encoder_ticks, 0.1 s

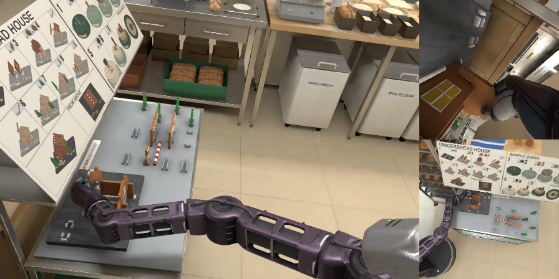R joints 73 8 -86 46 -7 -60 11, 754 -137 123, 49 -85 -20, 86 50 -3, 4, tips 13 31 104, 20 47 105, 6 47 105, -9 36 47, -18 35 43. Torso joints 636. Base. Camera 194 290 855, 36 -69 -63, -84 -54 11
2881,2138,1074,2571,1966,1367,2178,4,13,31,104,20,47,105,6,47,105,-9,36,47,-18,35,43,636,0,0,2048

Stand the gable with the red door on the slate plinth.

2866,2138,1069,2563,1948,1383,2200,0,13,43,100,19,42,104,5,41,102,-9,35,47,-18,35,43,636,0,0,2048
